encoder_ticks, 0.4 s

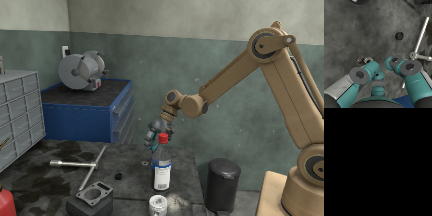R joints 12 35 137 32 85 -31, 598 2 105, 19 51 -84, 91 22 34, 11, tips 0 -9 118, 21 12 120, -14 8 121. Torso joints 88. Camera 179 714 550, 45 -84 -32, -87 -49 5
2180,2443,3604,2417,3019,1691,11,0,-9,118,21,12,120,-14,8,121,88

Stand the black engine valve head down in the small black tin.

2107,2545,3512,2419,3128,1625,0,0,-5,116,21,12,120,-11,6,118,88
